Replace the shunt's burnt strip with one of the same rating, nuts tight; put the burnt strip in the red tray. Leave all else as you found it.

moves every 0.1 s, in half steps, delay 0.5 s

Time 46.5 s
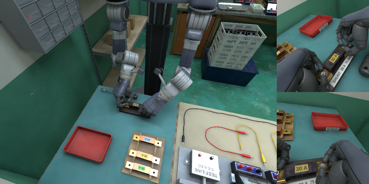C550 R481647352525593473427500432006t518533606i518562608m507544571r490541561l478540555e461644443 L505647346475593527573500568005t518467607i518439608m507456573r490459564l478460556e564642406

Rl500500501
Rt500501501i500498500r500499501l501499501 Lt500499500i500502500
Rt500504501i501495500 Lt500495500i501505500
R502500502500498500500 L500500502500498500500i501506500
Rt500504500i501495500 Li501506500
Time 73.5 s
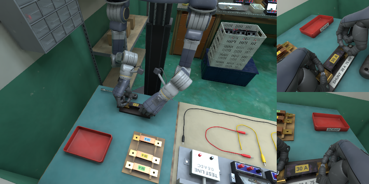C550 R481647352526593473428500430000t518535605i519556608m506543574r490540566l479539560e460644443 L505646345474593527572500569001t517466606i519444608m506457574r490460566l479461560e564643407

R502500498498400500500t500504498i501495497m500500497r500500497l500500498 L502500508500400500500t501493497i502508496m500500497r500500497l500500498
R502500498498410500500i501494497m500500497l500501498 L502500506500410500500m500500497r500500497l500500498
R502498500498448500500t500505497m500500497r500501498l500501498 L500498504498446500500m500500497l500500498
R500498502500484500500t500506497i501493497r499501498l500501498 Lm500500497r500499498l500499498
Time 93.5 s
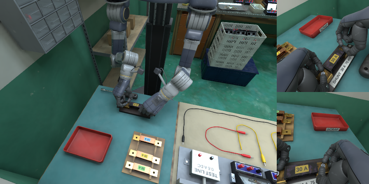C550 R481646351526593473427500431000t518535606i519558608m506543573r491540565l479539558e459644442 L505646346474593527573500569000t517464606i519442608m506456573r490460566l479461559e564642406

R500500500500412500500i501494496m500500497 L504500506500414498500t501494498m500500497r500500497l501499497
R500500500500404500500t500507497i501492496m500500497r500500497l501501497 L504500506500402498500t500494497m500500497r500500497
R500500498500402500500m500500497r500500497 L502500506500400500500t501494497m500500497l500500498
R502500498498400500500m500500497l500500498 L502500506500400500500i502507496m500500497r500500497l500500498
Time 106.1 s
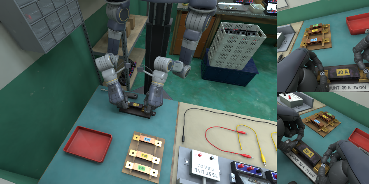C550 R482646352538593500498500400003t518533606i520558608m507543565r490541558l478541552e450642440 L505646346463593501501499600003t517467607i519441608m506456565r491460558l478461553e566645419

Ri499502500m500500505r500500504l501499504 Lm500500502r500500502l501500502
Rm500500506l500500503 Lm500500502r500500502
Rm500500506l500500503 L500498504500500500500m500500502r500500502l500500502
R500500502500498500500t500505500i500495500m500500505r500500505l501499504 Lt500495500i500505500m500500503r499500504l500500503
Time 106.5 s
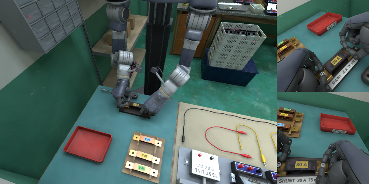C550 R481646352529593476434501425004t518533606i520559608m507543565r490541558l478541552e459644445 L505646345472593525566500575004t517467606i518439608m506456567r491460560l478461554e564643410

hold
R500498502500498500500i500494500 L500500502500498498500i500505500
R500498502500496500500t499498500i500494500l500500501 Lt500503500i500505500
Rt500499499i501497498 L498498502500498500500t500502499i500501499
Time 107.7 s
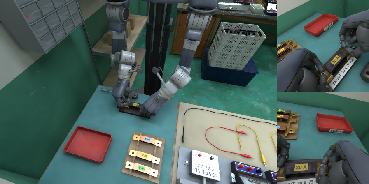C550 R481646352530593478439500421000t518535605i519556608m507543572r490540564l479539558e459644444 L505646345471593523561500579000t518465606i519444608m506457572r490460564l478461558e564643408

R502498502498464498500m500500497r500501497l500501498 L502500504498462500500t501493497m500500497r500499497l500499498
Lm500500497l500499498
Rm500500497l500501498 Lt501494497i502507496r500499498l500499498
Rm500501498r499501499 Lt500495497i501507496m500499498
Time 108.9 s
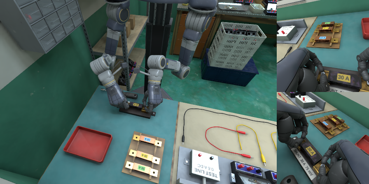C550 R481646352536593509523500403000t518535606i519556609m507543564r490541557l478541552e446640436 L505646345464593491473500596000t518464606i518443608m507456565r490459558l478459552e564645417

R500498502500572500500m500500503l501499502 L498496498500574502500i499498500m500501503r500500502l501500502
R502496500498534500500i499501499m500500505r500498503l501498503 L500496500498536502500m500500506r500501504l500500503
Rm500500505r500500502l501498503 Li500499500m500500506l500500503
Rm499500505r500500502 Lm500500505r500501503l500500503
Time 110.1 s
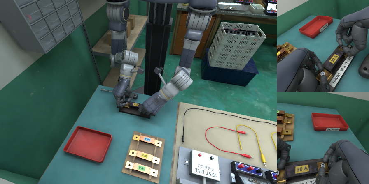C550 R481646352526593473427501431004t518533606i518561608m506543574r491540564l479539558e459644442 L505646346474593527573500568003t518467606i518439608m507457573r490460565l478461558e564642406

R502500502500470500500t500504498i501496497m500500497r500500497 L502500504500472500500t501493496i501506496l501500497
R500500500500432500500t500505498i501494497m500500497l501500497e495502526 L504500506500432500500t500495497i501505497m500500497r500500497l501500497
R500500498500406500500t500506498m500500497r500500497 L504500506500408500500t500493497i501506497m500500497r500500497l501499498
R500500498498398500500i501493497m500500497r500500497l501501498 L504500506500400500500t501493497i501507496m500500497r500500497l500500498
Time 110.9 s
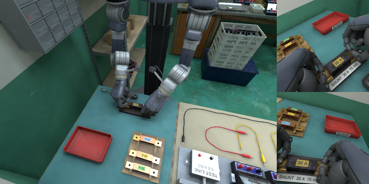C550 R481646352533593485456501410000t518535606i519557607m507543571r491540563l479539557e458644445 L505646345467593517544499590000t517465605i519444607m507457571r490460563l479461556e565644412

Lm500500497l500499498
Rt500506497i501493496m500501498r500501498l500501498
Rt500503499i501496498r500501499 Lm500499499r499499499
R502500504500506500500t500502499i500498499 L502500502502506500500t501497498i501504498
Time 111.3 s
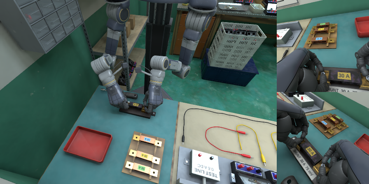C550 R481646352535593512531501405000t518535606i518556608m507543567r491540560l479540554e447640437 L505646345464593490472500596000t517464606i518443608m507457567r490460559l479460554e565645418

R500500504500516502500t500499500i500501500m500499501r500499501l500500501 L500500502502516500500t500501500i500499500m500500501r500500501l500500501
R500500504502542502500t500498500i500502500 L500500502500540500500t500502500i500498500r501501501
R500500506502574500500t500496501i500503500 L500500500500572500500t500503500i500497500
R502500506500592500500t500497500 L500500500500590500500t500502500
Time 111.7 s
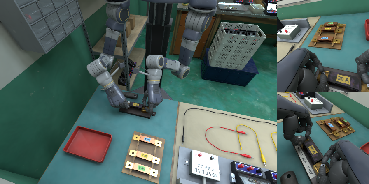C550 R482646352535593514538500408000t518535606i518556608m507544564r490540557l478541552e443638434 L505646345465593486464501593000t518464606i518444608m507457564r491459558l478459552e564645417

R502500506498596502500t500499500 L500498498498594500500
R502498504500596502500 L500498496498594502500
R502498504500596500500 L498496496500596502500i500499500m500500501
R500498502498572500500i499501500m500500501r500500501l500499501 L498496498500572502500m500500505r499500502l501502503
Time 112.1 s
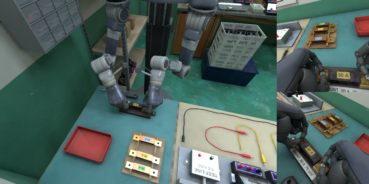C550 R481646352537593506515501401001t518534606i518558608m507543565r490540558l478541553e446640437 L505646345463593496487499599001t518466606i519442608m507456564r491460558l478459552e565645418

R500498500498534502500m500500505r500500502l501499504 L500496500498532502500t500500501m500500506r499499504l500501504
Ri500501500m500500506r500501505 L500498504m500500506r499499505
Rm500500506r500500504l500500503 Lm499500505r500500504l500500503
Rt500501500i500499499m499501505r500500506l500499504 Lt500499500i500501500m499500504r500501504l501501504
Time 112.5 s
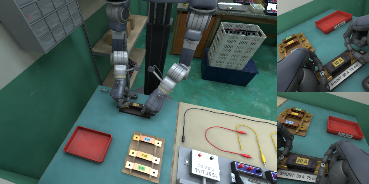C550 R481646352532593480446501416004t518533606i518560608m507543565r490540558l478541553e458644446 L505646346469593521555499584003t518467606i519441608m507456564r491460558l478459552e565644414

R502500502500502500500t500505500i501495500 L500500502500502500500t500495500i500505500
R502500502500508500500 L498500502500508500500r500500502
R502500502502508500500i501495500m500500501 L500500502500508500500i500505500
Rt500497500i500499499 Lt500502500i501505500
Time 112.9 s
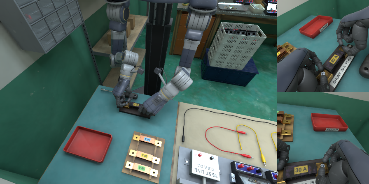C550 R481646352525593472427500432004t518533606i518561608m507543570r490540562l479540556e458644442 L505646346474593527573500568004t518467606i519440608m507457571r490459563l478460556e564642406

Rt500499499i500497498r500501499l500500499 L500500502t500501498i501502498
Rt500502498i500495497m500500497r500500497l501500497 Lt500498497i501504497m500500497r500500497l500500498
Lt500496498i500504497l501500497
Rm500500497r500500497 Lt500497499i500503499m500500497r500500497
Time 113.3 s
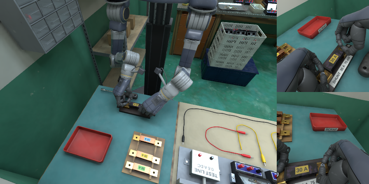C550 R481646352524593472425500434000t518536606i519558609m506544574r490540566l479539560e458644441 L505646346475593528575500566000t518464607i518443608m506457574r490460566l479461560e563642405

R500500502500482500500m500500497r500500497l500500497 L502498502500482500500t500498499i500502499m500500497r500500497l501500497
R500500502500454500500t500503499i501495498m500500497 L504500504500454500500i500503499m500500497
R500500500500428500500m500500497r500500497e495502528 L504500504500428498500m500500497r500499498
R502500498500410500500m500500497r500500497l501501498 L504500506500410498500r500499498l500499499
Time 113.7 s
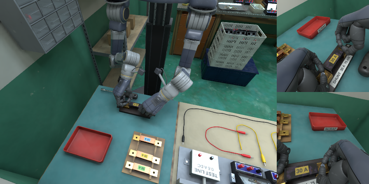C550 R481646352524593472424500435000t517535606i519557608m506544572r491540564l479539558e458644440 L505646346476593528576500565000t518465606i519444608m506457573r490460565l479461559e563642405

R502500498498400500500m500500497l501501498 L504502506500400500500t501498499i501505497m500499498l500499499
R502500498498396500500i501495497m500500497r499501497l500501498 L504502506500398500500t501497499m500499498r500499498l500499498
R504500498498408498500 L502500506500408500500m500500497r500499498
R502500500500430498500m500501498l500501499 L502498506498428500500m500500497r500499497l500499498
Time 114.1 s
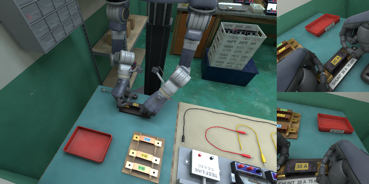C550 R481646352530593479441501419000t518535606i519557608m506544569r491540561l479539555e459644444 L505646346470593522558500581000t517465606i518444608m506457569r490460561l479461555e564643409

R502498500500448500500 L502498506498448500500
R504498502500462500500m500501498r500501499l500501499e467480471 L502498504500464500500m500499498r499499498l500499498
R504496502498474500500i500496498r500502499 L500496504500474500500t500496498
R504496502500482500500t500503499m500500501r500502500 L498496502500482500500t500497498i501504498
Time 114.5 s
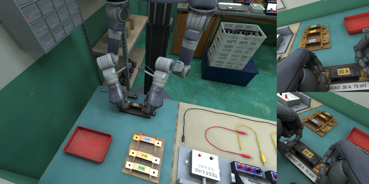C550 R481646352537593505512500401000t518535606i519556608m506544565r490540558l479540552e451642441 L505646345463593496489499599000t518464606i518443608m506456566r490459559l479460554e566645419

R504494504500488500500l500500501 L500494502500488500500t500496498i501505498
R504494504500492500500t500504498i501496498m500500501 L500492502500492500500
R502492502 L502490502
R500488500t500502498i500498499m500500501 L502488500t501495498
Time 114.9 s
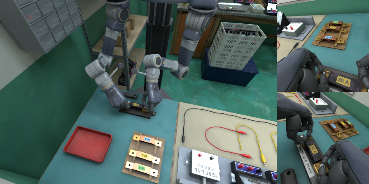C550 R481646352533593518547500412000t518535606i519556607m506545563r490541557l479541551e441637432 L505646345467593483454500589000t518465606i519444608m506455563r490458557l479459552e562644416

R500488500t500502499m500499502r500499501l501499501 L502490500
Rm500499503r500499502l501499502
Rr500499502 L500498502
hold
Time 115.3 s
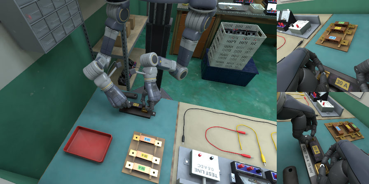C550 R482645352532593520555500416000t517535606i519556607m506545564r490543557l478541552e439635429 L505644345468593480446500584000t517465606i519444608m506455563r490457556l478459551e560644414

hold
R498498504500512500500 L506498500500510500500
R492498504500524500500 L510500498500522500500
R490498506500530502500 L514500497500530500500
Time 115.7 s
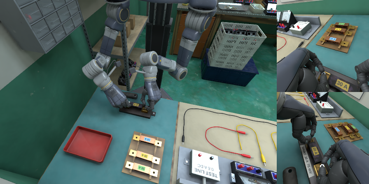C550 R481643352532593520554500416000t517535606i519556607m506544566r490542559l479540553e438634428 L505643345469593480446500584000t518465606i519444608m506455563r490457556l478459551e559643413

R488500506500532502500 L514500497500534500500
R488500506500534500500 L514498497500534500500
R488500506500534500500 L514498497500534500500
R488500506500534500500 L514500497500534502500
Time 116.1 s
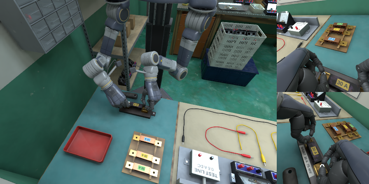C550 R481643352533593518549500413000t517535606i519556607m506544567r490541559l479540554e439635429 L505643345468593482451500587000t518465606i519444608m506455563r490457556l478459551e559643413

R488500506500534500500 L514500497500534502500
R488500506500534500500 L512500496500534500500
R490504506500534502500 L512504496498534500500
R494514506500532502500 L508514498498534500500
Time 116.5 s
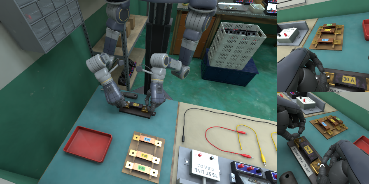C550 R478643353536593510525500403000t517535606i519556607m506544567r490541559l479540554e443639435 L508643344464593491474500597000t518465606i519444608m506455563r490457556l478459551e564645417

R498524506500530500500 L504524498500530500500
R500528504500524500500 L502528500500524500500
R500530502500518500500 L502528502500520500500
R500524502500512500500 L502522502
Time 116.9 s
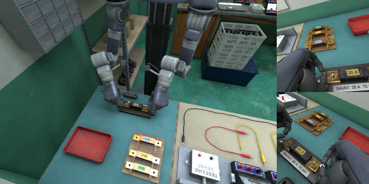C550 R475643353538593500499500400000t517535606i519556607m506544567r490541559l479540554e449642441 L511643344463593501501500600000t518465606i519444608m506455563r490457556l478459551e566645419

R500516502 L500516502500504500500
R502508500 L500510502
R500504500
R500502502 L500502500
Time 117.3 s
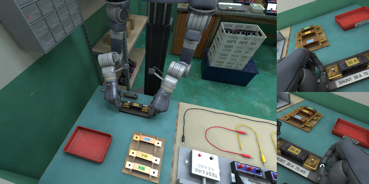C550 R474649354537593492479500402000t517535606i519556607m506544567r490541559l479540554e457644448 L512649344464593508522500598000t518465606i519444608m506455563r490457556l478459551e568645421

R500502502t501503499i500498500m500500501r500500501l500500501 L500502500
R502502502
hold
hold
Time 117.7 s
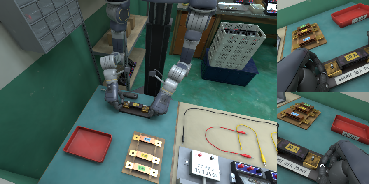C550 R474652353536593491475500403000t517535606i519556607m506544567r490541559l479540554e460645451 L512652344464593510525500597000t518465606i519444608m506455563r490457556l478459551e569645422

Rt500501499i500499499 Lt500497498i500502499
Rt499500500i500500499 Lt500499500i500501500
Rt500498500i500501500 Lt500502500i500498500
Rt500497500i500503500 Lt500503500i500497500
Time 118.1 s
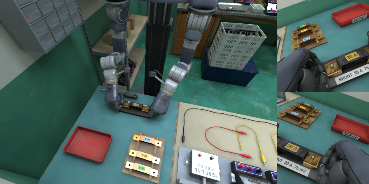C550 R474652353536593491475500403000t518535606i518556608m506544567r490541560l478540555e461645451 L511652344464593510525500597000t518465606i519444608m506455563r490457556l478459551e569645422

Rt500495500i499504500 Lt500505500i499494500m500500501
Rt500492501i499510500m500500502r500500501l500500501 Lt500508501i499491499m500501505r500501504l501502502
Rt500495501i499508500r500500502l500499502 Lt500505501m500502507l500502505
Rt500497500m500501503l501499503 Lt500503500m500502508r500503504
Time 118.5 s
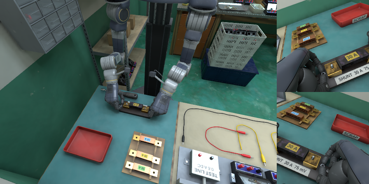C550 R474653353536593491475500403000t517535606i519556608m506544568r490541560l478540555e461645451 L511652344464593510525500597000t518465606i519444609m506455563r490457556l478459551e569645422

Rm500500504r500500502l501499503 Lm500500506r500501505
Rm500500504r500500502 Lm500499504r500501505l501500502
Rr500500502l500500502 Lr500499503
Lr500500502l501500502
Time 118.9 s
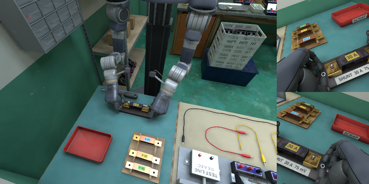C550 R474653353536593491475500403010t517529606i518564608m506544569r490541561l478540555e461645451 L511652344464593510525500597010t517471607i518436608m506456566r490458558l479460552e569645422

R500486502m500500501r500499501 L500484502m500500501l500500502
R502466502r500499501 L500458502r500500501
R506446502500500502500 L501444484498500496500
R510432500502500506500e442484446 L500444450496502490500l500500501
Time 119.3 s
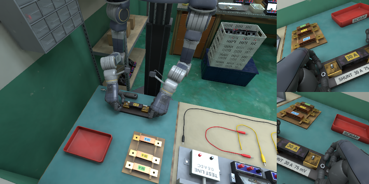C550 R474653353536593491475500403013t518527606i517567608m506544573r490541564l479539558e461645451 L511652344464593510525500597012t518473606i518434607m506456573r490460564l478461557e569645422

R518436497504500512500r500500501e437476432 L499454424497502484500
R530458491507500520500 L499464410495500480500
R534476491507500522500 L501474414493500480500
R530482493505500520500 L501478430495502484500
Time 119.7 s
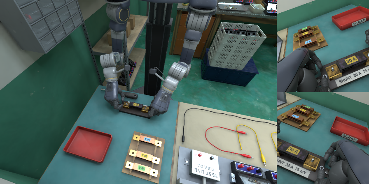C550 R475648354536593491475500403013t518527606i517567608m506544574r490541565l479539560e459645449 L511647343464593509525500597013t518473606i518433607m506456574r490460566l478461559e568645420

R522486497503500514500 L502484454496502490500
hold
L500498498
hold
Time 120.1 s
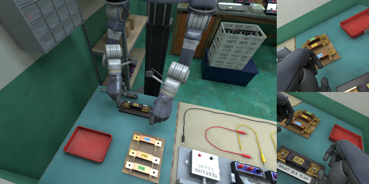C550 R479636352525597494475501403013t518527606i517567608m506544574r490540566l479539560e448640435 L512638326477597507526499597013t518473606i518433607m506456574r490460566l478461559e560640401

hold
Lt500501501i499499502m500500501
Lt500506509i499491511m500500511
Lt500519517i500478517m499486535
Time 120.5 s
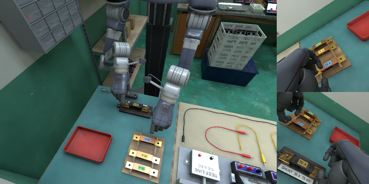C550 R482634351517598496475500403013t518527606i517567608m506544574r490540566l479539560e445636426 L512635317484598505527499596013t518473606i518433607m506456574r490460566l478461560e557635391

Lt500531516i504468514m499463547
Lt500530508i506474506m500442537
Lt498521500i504487500m501450516
Li504494498m501472502
Lm501490499
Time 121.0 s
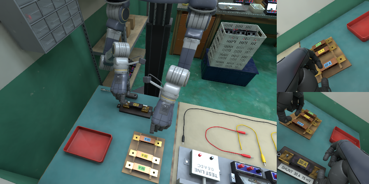C550 R482635351517598496475501403013t518527606i517567608m506544574r490540566l479539560e445636426 L512635317483598505527500596015t518474609i517431612m506457577r490460566l478461560e557635391

Lt499502500
hold
Rt500498504i500504506m500500504 Lm500499500
Rt500488514i500516515m499502521
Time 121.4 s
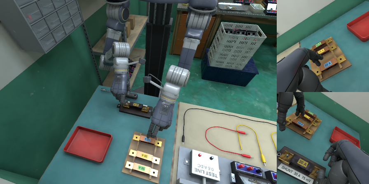C550 R482635351517598496475501403013t518527606i517567608m506544574r490540566l479539560e445636426 L512635317483598505527500596092t517508624i521397625m505404626r490460566l478461560e557635391

Rt500475518i502529516m498522542
Rt499467513i505532509m500555545
Rt500473504i505519502m501553528
Rt498486498i505506499m502540508
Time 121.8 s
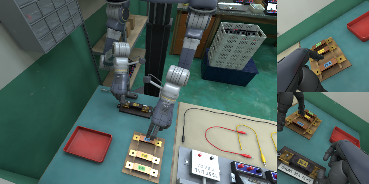C550 R482635351517598496475501403013t518527606i517567608m506544574r490540566l479539560e445636426 L512635317483598505527500596096t515513623i524398626m506394625r490460566l478461560e557635391

Rt498494498i503502499m501518499
Rm500508500
Rt499500500i500503499m500499500 Lt500497501i500498500m500501500
R502500502500500502500t500514501i500494499m500488500 L500500498t500489501i500507500m500510500
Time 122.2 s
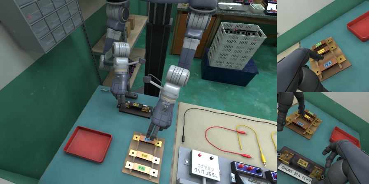C550 R482635351517598496475501403063t517503625i519597626m504564617r490540566l479539560e445636426 L512635317483598505527500596096t515512623i524398626m506394625r490460566l478461560e557635391

R506500500t500517502i500491500 L496500492498500498500t500487501i500510500m500512500
R510500500500500504500t500515501m500488500 L493500482498500496500t500487500i500511500m500512500
R512500498502500506500t500512500i500491499m500488500 L489502472498500494500t500489500i500510500m500512500
R516502497502500506500t500511499i500490499m500488500 L487504464498500494500t500487500i500511500m500512500
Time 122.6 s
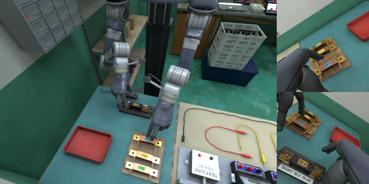C550 R482635351517598496475501403096t515488623i524601626m506605625r490540566l479539560e445636426 L512635317483598505527500596096t515512623i524398626m506394625r490460566l478461560e557635391

R520502497502500508500t500512500i500490500m500488500 L486504455496500492500t500486500i500511500m500512500
R520502497502500508500t500510500i500488500m500489500 L484504451496500492500t500488500i500510500m500512500
R522502497502500510500t500503500i500497500m500499500 L482504449496500492500t500490500i500511500m500512500
R522502497504500510500t501512498i500493499m500495499r500500498l500500498 L482506447496500492500t500499500i500502500m500501500
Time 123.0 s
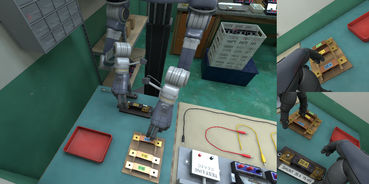C550 R483635351515599496475500403074t515504625i523592626m506593625r490540566l479539560e446636425 L511636315485599505527500596077t515499624i523408626m506405625r490460566l478461560e556634390

R522502497502500508500t500499500i500499500m500499500r500499500l501500500 L482504449496502492500t501489498i500507499m500505499r500500498l501500498
R520502499502500506500t500508499i500494500m500493499r500500499l500500499 L484504455496502492500t500497500i500503500m500504500r500500501l501500500
R516502499502500506500t499497501i500498501m500498501r500500501l500500501 L485502461496500494500t500492499i500507499m500506499r500500499l501500499
R512500498502500506500t500506499i500497499m500497499r500501500l500501500 L489502472496500496500t499502501i500501500m500502501r500500501l500500501
